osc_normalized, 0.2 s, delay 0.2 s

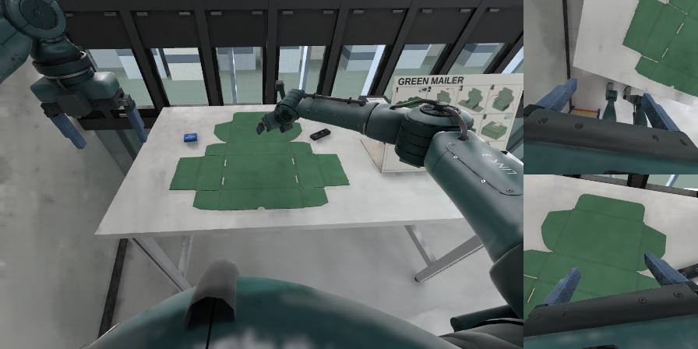R 735 -167 98, 69 7 -72, 26 -95 16, 110. L 506 230 256, 0 0 -100, 0 -100 0, 110. Base. Head -10 46. Camera 109 -14 515, 68 -12 -72, -17 -99 0

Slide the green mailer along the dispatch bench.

[-0.054, 0.049, -0.024, 0.060, 0.129, -0.199, -1.00, 0.000, 0.000, 0.000, 0.000, 0.000, 0.000, -1.00, 0.000, 0.000, 0.000, 0.000, 0.000]
